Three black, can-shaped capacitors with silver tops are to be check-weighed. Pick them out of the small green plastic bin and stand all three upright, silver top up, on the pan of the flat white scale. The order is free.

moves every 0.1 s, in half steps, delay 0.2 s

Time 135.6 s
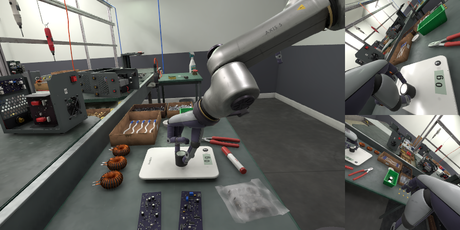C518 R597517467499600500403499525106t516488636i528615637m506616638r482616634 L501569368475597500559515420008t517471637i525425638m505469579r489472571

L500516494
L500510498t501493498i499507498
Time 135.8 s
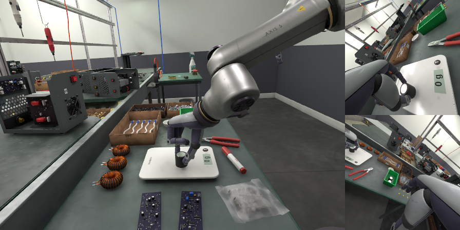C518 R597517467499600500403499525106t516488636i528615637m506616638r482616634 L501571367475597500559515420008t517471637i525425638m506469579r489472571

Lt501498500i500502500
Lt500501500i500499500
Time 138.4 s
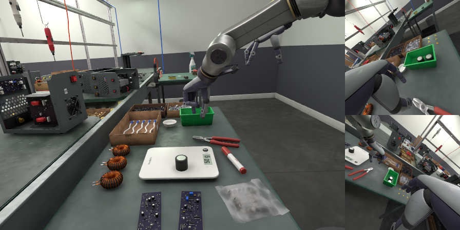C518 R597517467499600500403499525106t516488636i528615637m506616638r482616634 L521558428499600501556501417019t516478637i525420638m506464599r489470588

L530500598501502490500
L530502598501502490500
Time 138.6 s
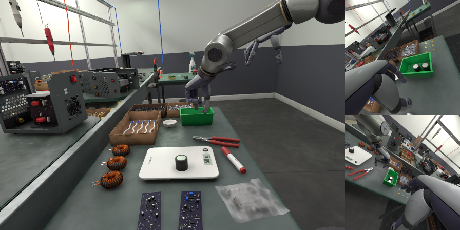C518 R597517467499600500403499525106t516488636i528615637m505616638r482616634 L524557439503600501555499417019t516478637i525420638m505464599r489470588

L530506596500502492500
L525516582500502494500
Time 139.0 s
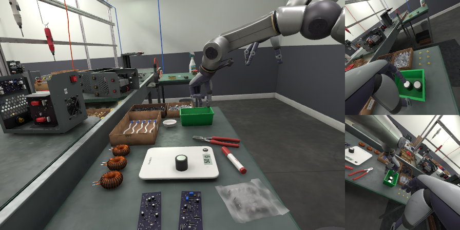C518 R597517467499600500403499525106t516488636i528615637m506616638r482616634 L531559460510600501553495416019t516478637i525420638m506464599r489470588

L505522518502500498500
L500512504
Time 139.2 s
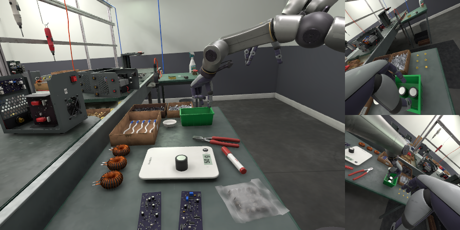C518 R597517467499600500403499525106t516488636i528615637m505616638r482616634 L533562464511599500553495415019t516478637i525420638m505464599r489470588

hold
hold
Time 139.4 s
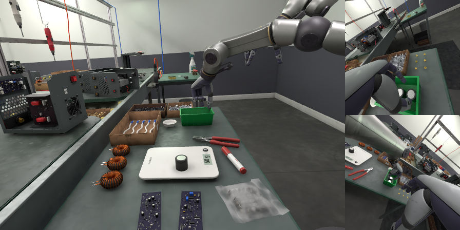C518 R597517467499600500403499525106t516488636i528615637m506616638r482616634 L533564465511599501553495415019t516478637i525420638m506464599r489470588

L498512500
L498526500
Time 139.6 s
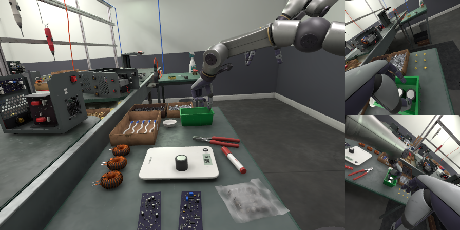C518 R597517467499600500403499525106t516488636i528615637m505616638r482616634 L533563465511599501553495415019t516478637i525420638m505464599r489470588

L498536500
L500540498
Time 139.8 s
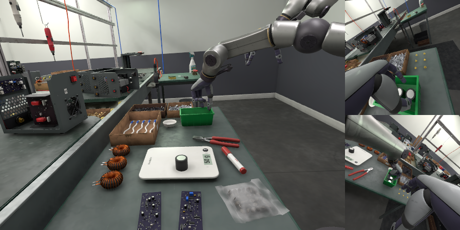C518 R597517467499600500403499525106t516488636i528615637m506616638r482616634 L533566465511599501553495415019t516478637i525420638m506464599r489470588

L500540498
L500530500t500497500i500502500
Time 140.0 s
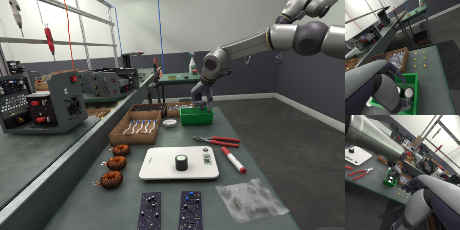C518 R597517467499600500403499525106t516488636i528615637m505616638r482616634 L533571465511599501553495415019t516478637i525420638m506464599r489470588

L500518502t500495500i499504500
L500508500
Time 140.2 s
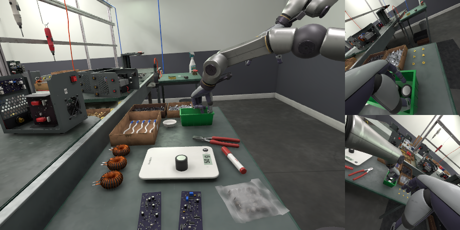C518 R597517467499600500403499525106t516488636i528615637m505616638r482616634 L533574465511599501553495415019t516477637i525421638m505464599r489470588

Lt500496500i500505500
L500502500t500496500i500505500
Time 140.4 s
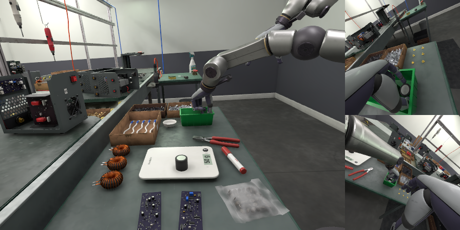C518 R597517467499600500403499525106t516488636i528615637m506616638r482616634 L533575465511599501553495415014t516474637i525424638m505464599r489470588

Lt500501500i500501500
Lt501496499i500503499m500500499r500500499
L500498500t501492498i500507498m500502496r500501496
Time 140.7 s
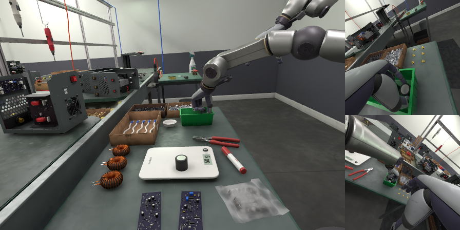C518 R597517467499600500403499525106t516488636i528615637m505616638r482616634 L533575465511599501553495415012t516473637i525426638m506464599r489470588

L500482500t501489497i499510497m500502495r500502495
L500464500t501490498m500502495r500501495
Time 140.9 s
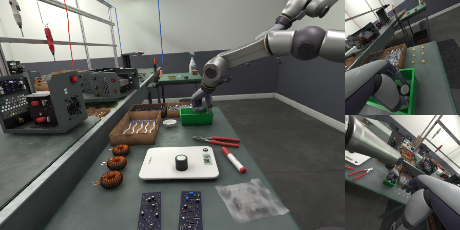C518 R597517467499600500403499525106t516488636i528615637m506616638r482616634 L533575465511599501553495415011t517472637i525426638m506464597r489470587

L500444500i499510497m500502495r500501495
L498432498m500502495r500501495
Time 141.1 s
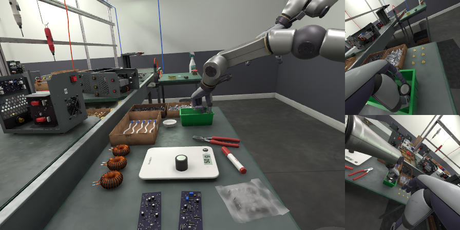C518 R597517467499600500403499525106t516488636i528615637m505616638r482616634 L533572465511599501553495415009t516471636i524426638m506466594r489471584

L497430490500498500500m500502495r500501495
L491438475500496500500t501490498i499509498m500502495r500501495
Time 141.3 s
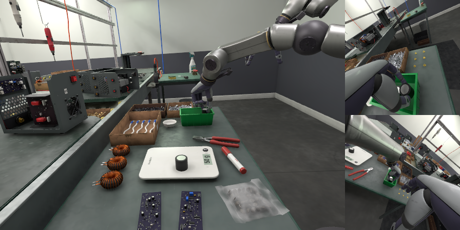C518 R597517467499600500403499525106t516488636i528615637m506616638r482616634 L532564465511599501553495415009t516472636i524427638m506467591r489471581

L481454445500492500500m500501495r500501495
L471474416500488500500m500501495r500501495
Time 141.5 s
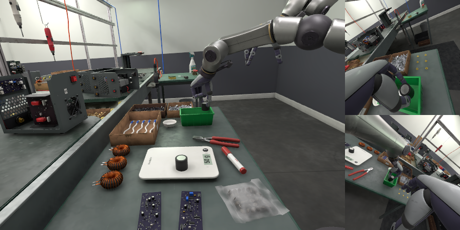C518 R597517467499600500403499525106t516488636i528615637m506616638r482616634 L532557462511599502554495416008t516472636i524427638m505468588r489472578

L464486402500486500500m500501495r500500495
L464496398500484500500
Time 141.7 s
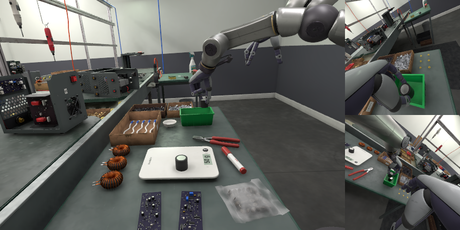C518 R597517467499600500403499525106t516488636i528615637m506616638r482616634 L528554453511599502558495419008t516471636i524426638m505469585r489473574

L464502398498482500500t502491498i499510497m500500497r500499497
L464502398498480500500
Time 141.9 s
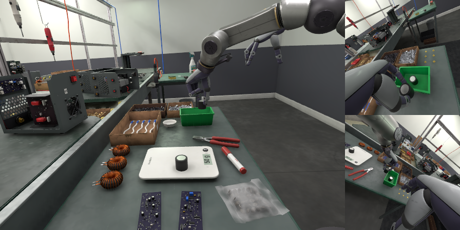C518 R597517467499600500403499525106t516488636i528615637m506616638r482616634 L524553442511599503563495423007t516471636i524426638m505470582r489473572

L464502398500480500500
L462500398500480500500m500499498
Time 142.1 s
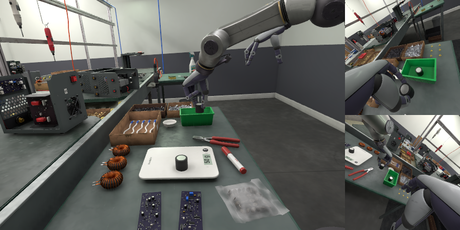C518 R597517467499600500403499525106t516488636i528615637m505616638r482616634 L520554431511599503569495428007t516472636i524426638m505469581r489472570

L462500398500480500500
L464502398500480500500
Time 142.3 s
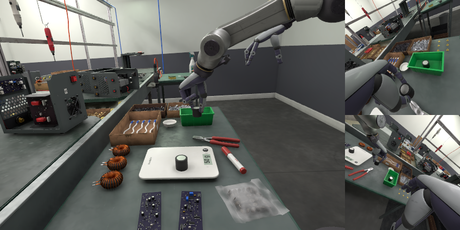C518 R597517467499600500403499525106t516488636i528615637m505616638r482616634 L516554419510599504574495433008t516472636i524427638m505469580r489472570

L466502400500480500500
L464502400498482500500
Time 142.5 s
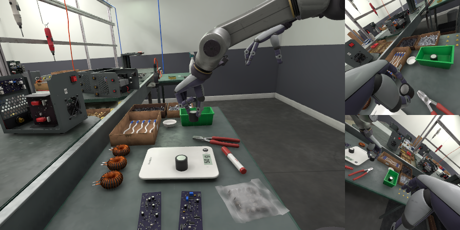C518 R597517467499600500403499525106t516488636i528615637m505616638r482616634 L512554408510599505579495439008t516472636i524427638m506468579r489472570

L464504400498484500500
L466512402500486500500
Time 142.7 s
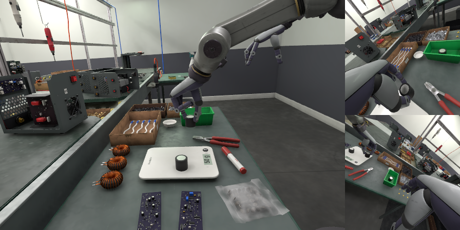C518 R597517467499600500403499525106t516488636i528615637m505616638r482616634 L508554397510599506583495445008t516472636i524427638m505468579r489472570

L471524420500488500500
L479532441500492500500
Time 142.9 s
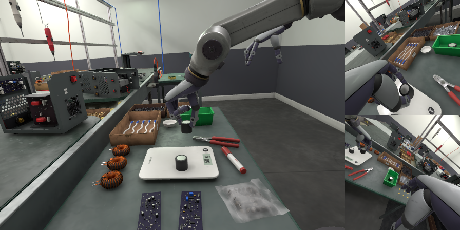C518 R597517467499600500403499525106t516488636i528615637m505616638r482616634 L504555386509599506586495449008t516472636i524427638m505468579r489472570

L488530467498496500500
L495522486
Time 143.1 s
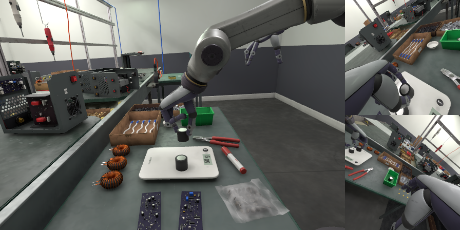C518 R597517467499600500403499525106t516488636i528615637m506616638r482616634 L502559379509599507588495452008t516472636i524427638m506468579r489472570

L498512500
hold
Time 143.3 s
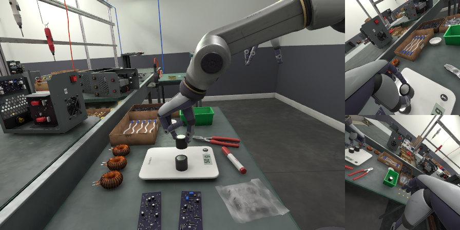C518 R597517467499600500403499525106t516488636i528615637m505616638r482616634 L501561377509599506588495453008t516472636i524427638m506468579r489472570

hold
hold
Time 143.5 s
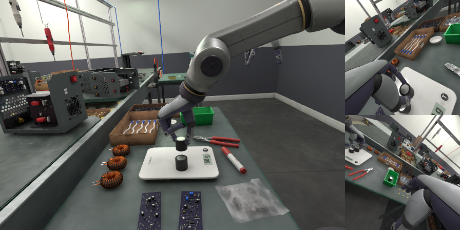C518 R597517467499600500403499525106t516488636i528615637m506616638r482616634 L501562377509599506588495453008t516472636i524427638m505468579r489472570

L500514500
L500530502
L500540502
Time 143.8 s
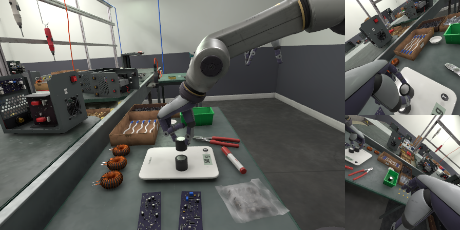C518 R597517467499600500403499525106t516488636i528615637m506616638r482616634 L501562377509599506588495453008t516472636i524427638m506468579r489472570

L500538500
L500530500
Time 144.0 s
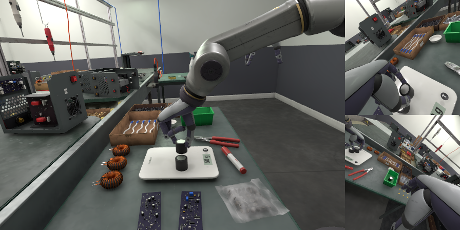C518 R597517467499600500403499525106t516488636i528615637m505616638r482616634 L501567378510599506588494453008t516472636i524427638m505468579r489472570

L500518500t502493499i500507499
Lt501498500i500502500
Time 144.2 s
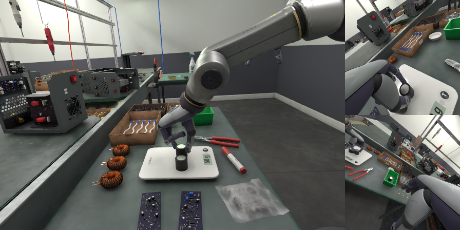C518 R597517467499600500403499525106t516488636i528615637m506616638r482616634 L501571378509599506588494453008t516472636i524427638m506468579r489472570

Lt500501500i500499500
Lt500501500i500499500
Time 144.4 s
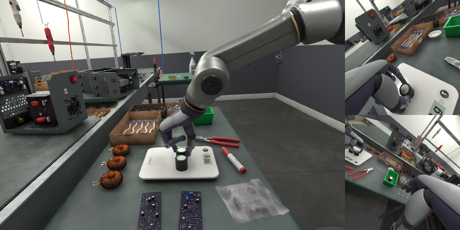C518 R597517467499600500403499525106t516488636i528615637m506616638r482616634 L501572378509599506588495453008t516472636i524426638m505468579r489472570

Lt500502500i500498500
Lt500502500i500498500
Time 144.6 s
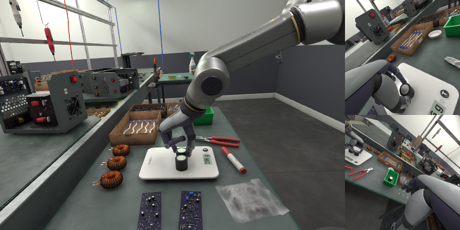C518 R597517467499600500403499525106t516488636i528615637m505616638r482616634 L501572378509599506588495453010t516473637i525425638m506468579r489472570

Lt500506500i501494500m500500503r500500503
Lt500506500i500494500m500498510r500499510
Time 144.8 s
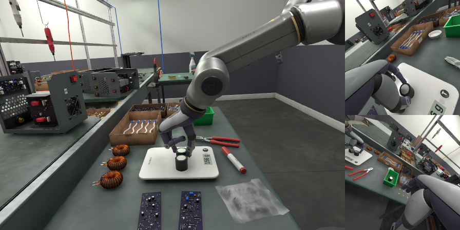C518 R597517467499600500403499525106t516488636i528615637m506616638r482616634 L501572378509599506588495453011t516474637i525424638m505468579r489472570

Lm500498510r500499512
L500498500i500498500m500497510r500499512
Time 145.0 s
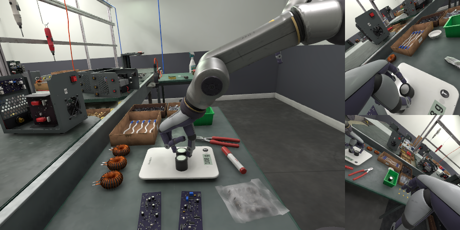C518 R597517467499600500403499525106t516488636i528615637m505616638r482616634 L501572378509599506588495453016t516477637i525421638m506468580r489472572

L500486500i500499500m500497510r500498508
L502470502i500499500m500498509r500498505
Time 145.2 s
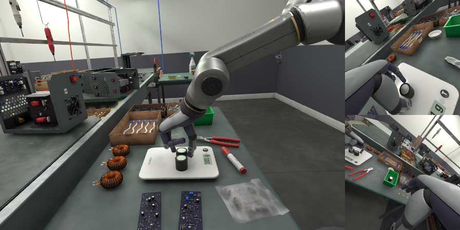C518 R597517467499600500403499525106t516488636i528615637m506616638r482616634 L501572378509599506588494453021t516480637i525418638m506467588r489471581

L503454512m500498506r500499503
L507446524500502502500t501499500i500502500m500499503
